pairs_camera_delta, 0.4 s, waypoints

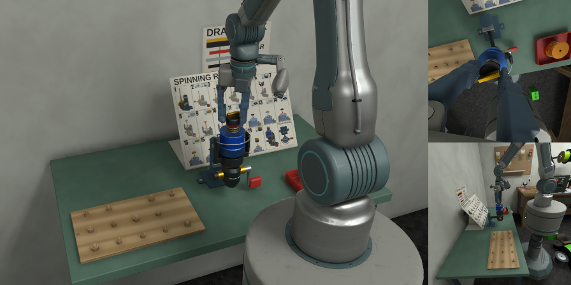R 69 -62 1193, -2 85 53, 99 8 -9, 36. Base. Camera 836, 2 -85 -52

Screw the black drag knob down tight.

position x=-9 y=+7 z=-11 rotation rx=-0.7 ry=+46.3 rz=+28.6 grip=-10 | base forward=+0 left=+0 turn_left=+0.0
